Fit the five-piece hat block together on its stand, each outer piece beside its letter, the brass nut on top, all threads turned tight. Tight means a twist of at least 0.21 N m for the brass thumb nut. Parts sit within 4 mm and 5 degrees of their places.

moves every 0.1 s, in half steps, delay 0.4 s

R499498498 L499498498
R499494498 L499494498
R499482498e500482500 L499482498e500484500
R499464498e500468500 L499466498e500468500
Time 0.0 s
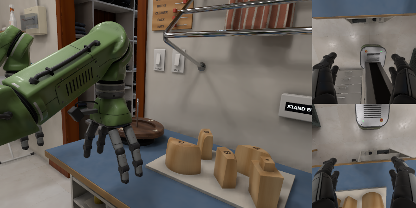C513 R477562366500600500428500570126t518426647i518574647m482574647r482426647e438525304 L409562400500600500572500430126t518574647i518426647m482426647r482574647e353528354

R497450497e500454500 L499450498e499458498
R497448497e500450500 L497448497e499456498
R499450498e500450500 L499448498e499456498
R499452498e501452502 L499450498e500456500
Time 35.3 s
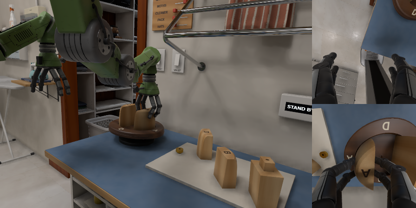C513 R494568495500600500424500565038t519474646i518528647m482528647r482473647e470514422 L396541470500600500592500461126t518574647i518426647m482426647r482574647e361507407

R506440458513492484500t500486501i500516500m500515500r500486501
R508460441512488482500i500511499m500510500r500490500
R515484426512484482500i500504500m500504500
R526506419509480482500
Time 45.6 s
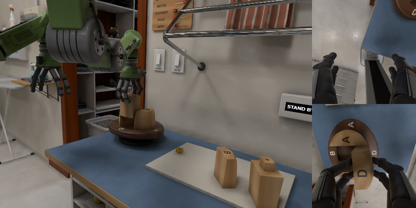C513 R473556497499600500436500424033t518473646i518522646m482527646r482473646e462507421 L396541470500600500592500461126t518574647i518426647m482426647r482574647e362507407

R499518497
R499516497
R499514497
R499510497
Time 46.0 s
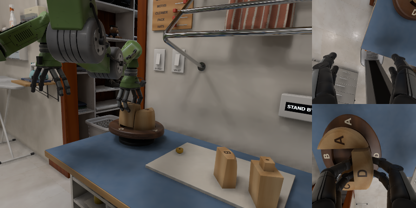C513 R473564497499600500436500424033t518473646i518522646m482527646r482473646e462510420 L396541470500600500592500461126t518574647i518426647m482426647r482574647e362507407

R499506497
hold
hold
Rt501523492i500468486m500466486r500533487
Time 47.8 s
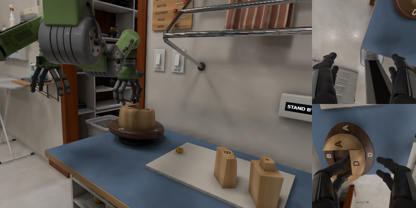C513 R473550485500600501432501427068t518457646i518541647m482541647r482457647e461508411 L396541470500600500592500461126t518574647i518426647m482426647r482574647e362507407

R567518408497522501500
R573520414497522501500
R579520420497522498500
R584520423497522498500
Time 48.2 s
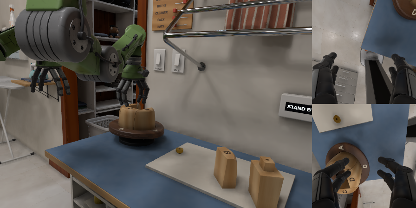C513 R482550468499600501423500436068t518457646i518542647m482542647r482458647e462511394 L396541470500600500592500461126t518574647i518426647m482426647r482574647e362507407

R587520425498522499500
R591518430498522499500
R593518434498520499500
R595518438498520499500
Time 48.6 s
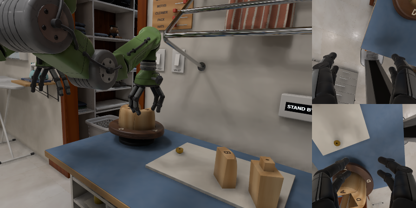C513 R500555449499600501413500450068t518457646i518542647m482542647r482458647e462513385 L396541470500600500592500461126t518574647i518426647m482426647r482574647e362507407

R596518441498522499500
R598520442498522499500
R598518442499520497500
R597518444499520497500
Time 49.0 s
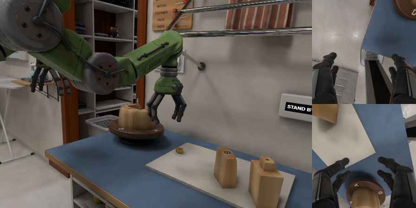C513 R517558437499600501408499462068t518457646i518542647m482542647r482458647e466515384 L396541470500600500592500461126t518574647i518426647m482426647r482574647e362507407

R595518445498522496500
R591518449499520497500
R579518456499516497500
R561518466499514497500
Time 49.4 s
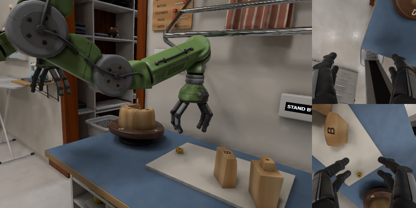C513 R537562426499600501403499476068t518457646i518542647m482542647r482458647e476515385 L396541470500600500592500461126t518574647i518426647m482426647r482574647e362507407

R544516474499510497500
R529514481499506497500
R518510488499504497500
R507508493
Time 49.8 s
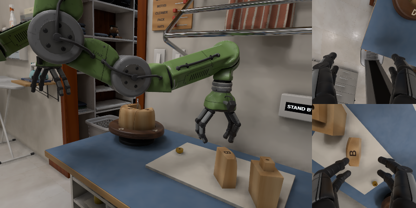C513 R556566416499600500401499490068t518457646i518542647m482542647r482458647e486515386 L396541470500600500592500461126t518574647i518426647m482426647r482574647e362507407

R502504497
R498502499
hold
hold
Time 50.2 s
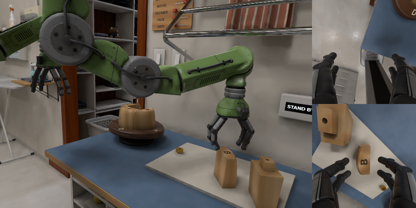C513 R561569413500600500400500493068t518457646i518542647m482542647r482458647e489516386 L396541470500600500592500461126t518574647i518426647m482426647r482574647e362507407

hold
hold
hold
R496498499
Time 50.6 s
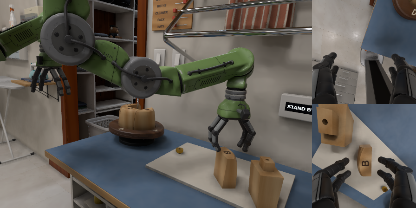C513 R561570413500600500400500493068t518457646i518542647m482542647r482458647e489516386 L396541470500600500592500461126t518574647i518426647m482426647r482574647e362507407

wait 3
R498504499t500505500i500495500m500495500r500505500
R498514499
R498526499t500505500i500495500m500495500r500505500
R497536501t500505500i500495500m500495500r500505500
R498536499t500505500i500495500m500495500r500505500
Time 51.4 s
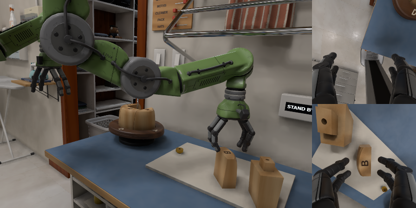C513 R561570413500600500400500493067t518458646i518541647m482541647r482458647e489516386 L396541470500600500592500461126t518574647i518426647m482426647r482574647e362507407

R498530499t500505500i500495500m500495500r500505500
R498520499t500505500i500495500m500495500r500505500
R496514499t500505500i500495500m500495500r500505500
R497506498t500505500i500495500m500495500r500505500
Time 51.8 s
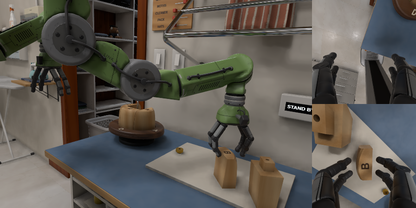C513 R561576414500600500400500493056t518464646i518536647m482536647r482464647e489518386 L396541470500600500592500461126t518574647i518426647m482426647r482574647e362507407

R497502498t500505500i500495500m500495500r500505500
Rt500505500i500495500m500495500r500505500
Rt500501500i500499500m500499500r500500499
Rt500510497i500483495m500483495r500517495
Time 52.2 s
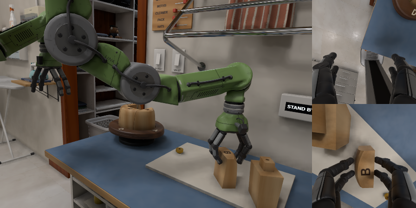C513 R561580414500600500400500493044t518470646i518530647m482530647r482469647e489520386 L396541470500600500592500461126t518574647i518426647m482426647r482574647e362507407

Rt500522492i500467487m500467487r500533487
Rt500531487i500456478m500456478r500544479
Rt500530487i500458478m500458478
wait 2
R494484501
R488468504
R467450517500496500500
R444440530500492500500
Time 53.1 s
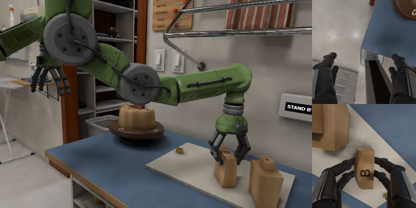C513 R561581414500600500400500493035t518475646i518526646m482526646r482473646e489520386 L396541470500600500592500461126t518574647i518426647m482426647r482574647e362507407

R420442541500490500500
R409448548500488500500
R404458552501486503500
R403462554501486503500
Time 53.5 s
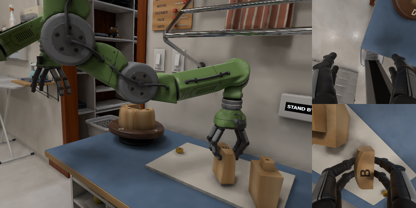C513 R555573417500600500400500491035t518475646i518526646m482526646r482473646e484519386 L397541470500600500592500461126t518574647i518426647m482426647r482574647e362507407

R403466554501486503500
R402468555501486503500
R402470555499484502500
R402470555500484500500
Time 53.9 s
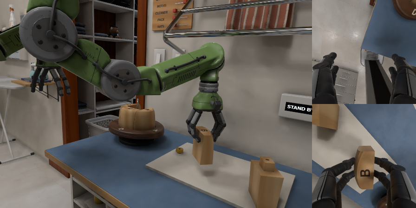C513 R538564426501600500401501483035t518475646i518526646m482526646r482473646e473518385 L396541470500600500592500461126t518574647i518426647m482426647r482574647e362507407

R402468558502484501500
R404466559501486503500
R406464560501484503500
R411460563501482503500
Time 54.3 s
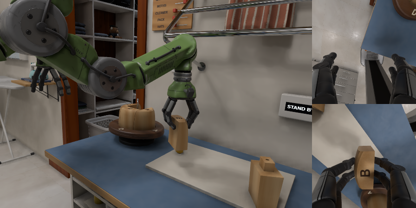C513 R516558438501600500404501471035t518475646i518526646m482526646r482473646e465516384 L396541470500600500592500461126t518574647i518426647m482426647r482574647e362507407

R422452571501482503500
R437446578502482501500
R462444587502480501500
R485446596502480501500
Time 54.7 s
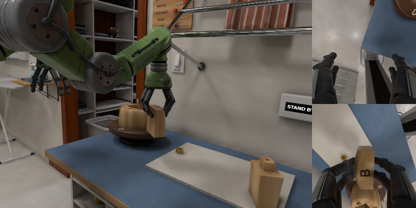C513 R499552449501600500407501462035t518475646i518526646m482526646r482473646e462513387 L396541470500600500592500461126t518574647i518426647m482426647r482574647e362507407

R511454600502480501500
R527464601502482501500
R540472603503482499500
R543480602503482499500
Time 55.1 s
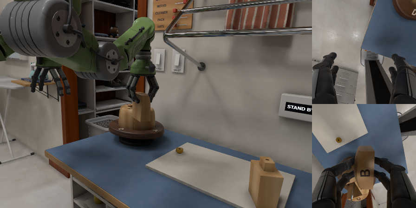C513 R488542466500600499414500450035t518475646i518526646m482526646r482473646e464504401 L396541470500600500592500461126t518574647i518426647m482426647r482574647e362507407

R537490601503482499500
R525496600504482498500
R501500589506482499500
R480506575506484499500
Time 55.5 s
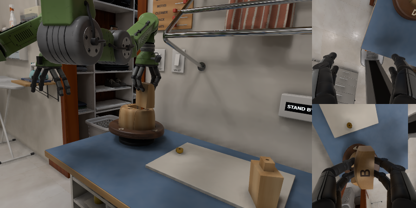C513 R494536488500600499421499439035t518475646i518526646m482526646r482473646e471496422 L396541471500600500592500461126t518574647i518426647m482426647r482574647e362507407

R466510552506486499500
R464510534504490498500
R471508519503494499500
R479508510503496499500
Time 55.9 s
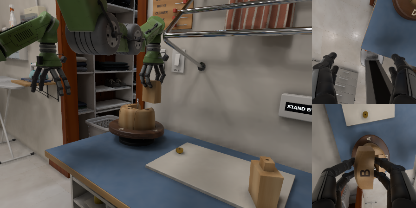C513 R496536510500600499430499428035t518475646i518526646m482526646r482473646e474489438 L396541471500600500592500461126t518574647i518426647m482426647r482574647e361507407

R489506502
R496504499
hold
hold
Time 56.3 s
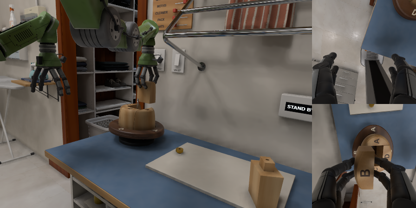C513 R490538515500600499434500425035t518475646i518526646m482526646r482473646e472489441 L396541470500600500592500461126t518574647i518426647m482426647r482574647e361507407

Re502466501
Re502466501
Re502464501
Re502464501
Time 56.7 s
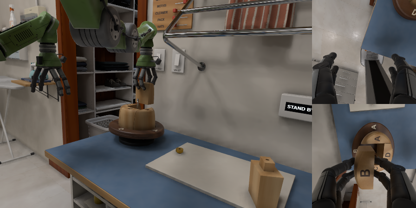C513 R489540516500600500435500424035t518475646i518526646m482526646r482473646e471490441 L396541470500600500592500461126t518574647i518426647m482426647r482574647e361507407

R499498497
hold
R499500497
R498508496
R497516498500498500500
R497522498
R499524497
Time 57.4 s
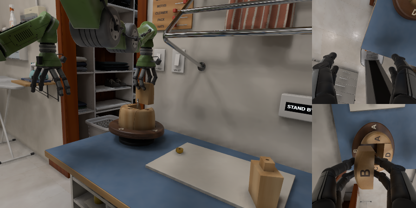C513 R489540516500600500435500424035t518475646i518526646m482526646r482473646e471490441 L396541470500600500592500461126t518574647i518426647m482426647r482574647e361507407

R501530496
R501536496
R499546497
R499550497
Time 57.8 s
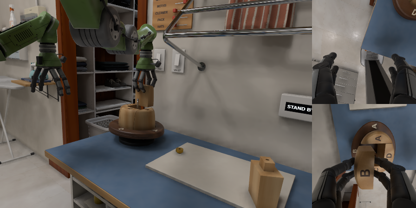C513 R489545516500600500435500424035t518475646i518526646m482526646r482473646e471492441 L396541470500600500592500461126t518574647i518426647m482426647r482574647e361507407

R499552497
R499546497
R499538497
R498528499
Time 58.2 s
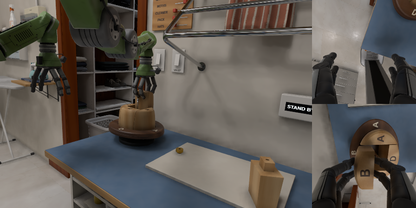C513 R489555516500600500435500424035t518475646i518526646m482526646r482473646e471496441 L396541470500600500592500461126t518574647i518426647m482426647r482574647e361507407

R497520498
R497516498
R498516499
R499512497
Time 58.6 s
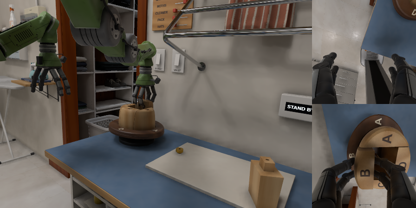C513 R489563516500600500435500424035t518475646i518526646m482526646r482473646e471498441 L396541470500600500592500461126t518574647i518426647m482426647r482574647e361507407

R498506499
R497502498
R497500498
hold
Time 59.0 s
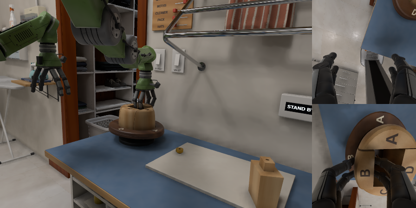C513 R489568516500600500435500424035t518475646i518526646m482526646r482473646e471499441 L396541470500600500592500461126t518574647i518426647m482426647r482574647e361507407

hold
Rt500516495i500477493m500477493r500523493
Rt500499500i500499500m500499500r500501500
R498496499i500501500m500501500r500499500
R498494499t500498500i500501500m500501500r500499500
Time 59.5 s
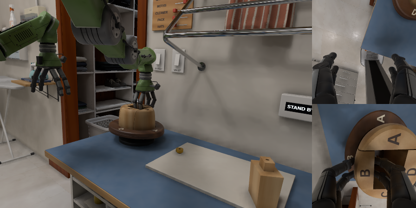C513 R489568516500600500435500424036t518475646i518526646m482526646r482472646e471499441 L396541470500600500592500461126t518574647i518426647m482426647r482574647e362507407

R499484497t500499500i500501500m500501500r500499500
R499470494500502500500t500498500i500501500m500502500r500498500
R500440493500506500500t500493500i500507500m500507500r500494500
R500416488500512500500r500495500
R499412473500514500500i500505500m500504500
R495426453499516502500
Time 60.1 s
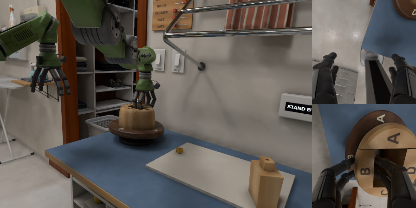C513 R489566516500600500435500424041t518472646i518529647m482529647r482471646e471499440 L396541471500600500592500461126t518574647i518426647m482426647r482574647e361507407

R491446430497520501500
R487464410497520501500
R485486395497520501500
R488502387497520501500
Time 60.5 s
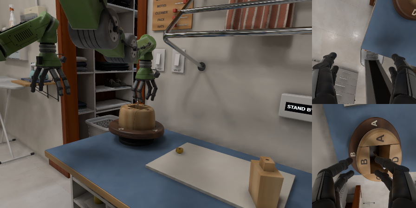C513 R489549511500600501428501430053t518466646i518535647m482535647r482466646e470499436 L396541470500600500592500461126t518574647i518426647m482426647r482574647e361507407

R491514386496518502500
R495522387496518502500
R501526388494518501500
R510528390496518499500
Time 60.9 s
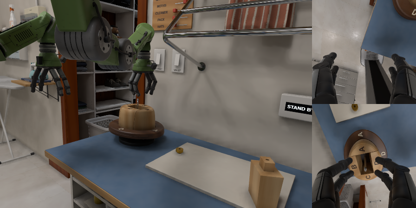C513 R487544494501600502420502440053t518466646i518535647m482535647r482466646e467506419 L396541470500600500592500461126t518574647i518426647m482426647r482574647e362507407

R526528395497520501500
R540530399497520501500
R557528406496520502500
R571524413497518501500
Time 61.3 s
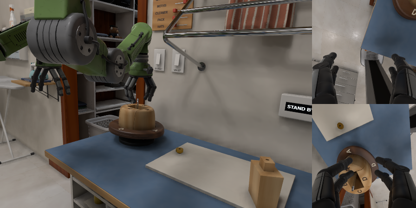C513 R486548471500600502413501451053t518466646i518535647m482535647r482466646e463513399 L396541470500600500592500461126t518574647i518426647m482426647r482574647e362507407

R580520421497518501500
R584518426496518499500
R588516428497518498500
R588512428498518499500
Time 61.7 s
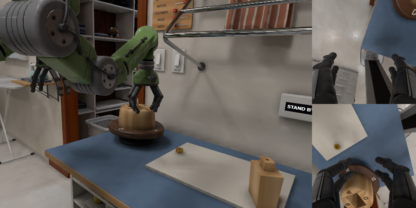C513 R496554451500600501407500464053t518466646i518535647m482535647r482466646e462517386 L396541470500600500592500461126t518574647i518426647m482426647r482574647e362507407

R588508428498516499500
R589506427498516499500
R589506429498516499500
R589506429498516499500
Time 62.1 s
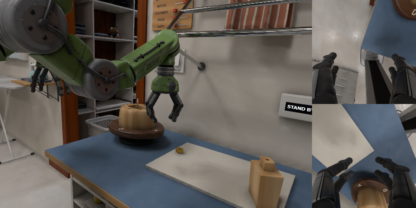C513 R514557437500600501403500476053t518466646i518535647m482535647r482466646e465518383 L396541470500600500592500461126t518574647i518426647m482426647r482574647e362507407

R589504429499516497500
R589502429499516497500
R589504429498516499500
R589504429498516499500
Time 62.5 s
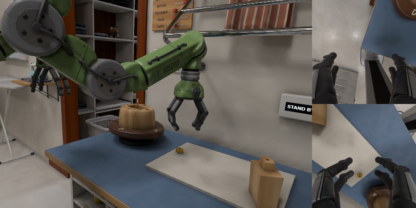C513 R535559421499600500401499489053t518466646i518535647m482535647r482466646e472518383 L396541470500600500592500461126t518574647i518426647m482426647r482574647e362507407

R588504431499516497500
R587504433499516497500
R583504439499514497500
R574504448499512497500
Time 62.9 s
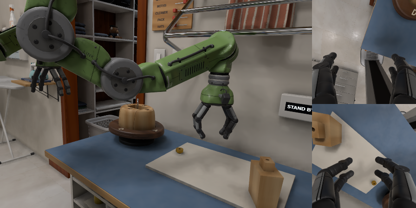C513 R551559408499600500400499499053t518466646i518535647m482535647r482466646e484516382 L396541470500600500592500461126t518574647i518426647m482426647r482574647e362507407

R560504460499510497500
R545504472499506497500
R531506482499504497500
R519506489
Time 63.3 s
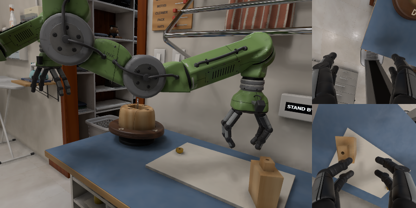C513 R569561396499600500400499509053t518466646i518535647m482535647r482466646e497513380 L396541470500600500592500461126t518574647i518426647m482426647r482574647e362507407

R509506494
R502504497
hold
R498500499500502500500
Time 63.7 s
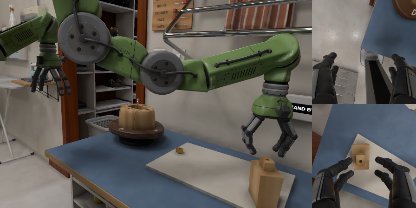C513 R579562390499600500401499514053t518466646i518535647m482535647r482466646e504512379 L396541470500600500592500461126t518574647i518426647m482426647r482574647e362507407

hold
hold
R498502499t500502500i500497500m500497500r500503500
R497508498t500505500i500495500m500495500r500505500
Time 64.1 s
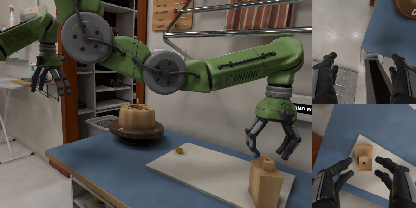C513 R580563390500600500401500514053t518466646i518535647m482535647r482466646e504512379 L396541470500600500592500461126t518574647i518426647m482426647r482574647e362507407

R496518499i500495500m500495500
R496524499t500504500i500495500m500495500r500505500
R497524501t500504500i500495500m500495500r500505500
R498518499t500504500i500495500m500495500r500505500
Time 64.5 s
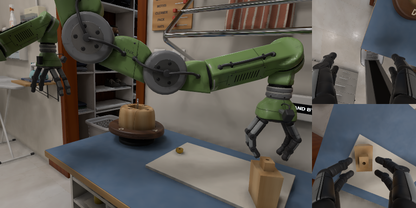C513 R580564390499600500401499515050t518467646i518533647m482533647r482467646e504512379 L396541470500600500592500461126t518574647i518426647m482426647r482574647e362507407

R497514498t500504500i500495500m500495500r500505500
R497508498499500497500t500504500i500495500m500495500r500505500
Rt500504500i500495500m500495500r500505500
Rt500504500i500495500m500495500r500505500
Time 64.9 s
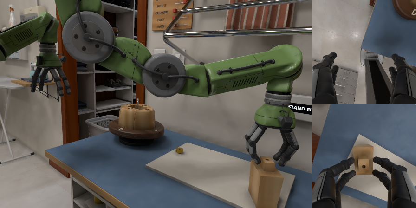C513 R580569390499600500401499515039t518473646i518527647m482527647r482473646e504514379 L396541470500600500592500461126t518574647i518426647m482426647r482574647e362507407

Rt500504500i500495500m500495500r500505500
Rt500504500i500495500m500495500r500505500
Rt500504500i500495500m500494500r500499500
Rt500504498i500492497m500492497r500508497
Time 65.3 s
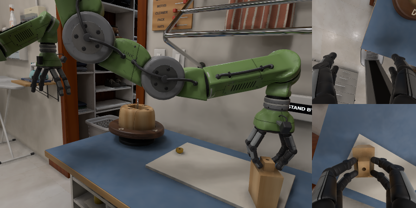C513 R579571390500600500401500515029t518477646i518522647m482522647r482478646e503515379 L396541470500600500592500461126t518574647i518426647m482426647r482574647e362507407

Rt500515494i500476489m500476489r500524489
R498500499t500526487i500463479m500463478r500538479
Rt500529485i500461476m500460475r500542475
Rr500541476
R497494501
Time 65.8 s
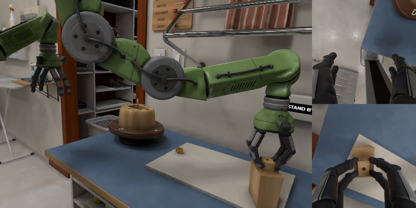C513 R579571390500600500401500515021t518481646i518517646m482517646r482481646e503515379 L396541470500600500592500461126t518574647i518426647m482426647r482574647e362507407

R494482501t500527486r500540477
R490468505500498500500
R472458517500494500500
R450452532500492500500
R428460548500488500500
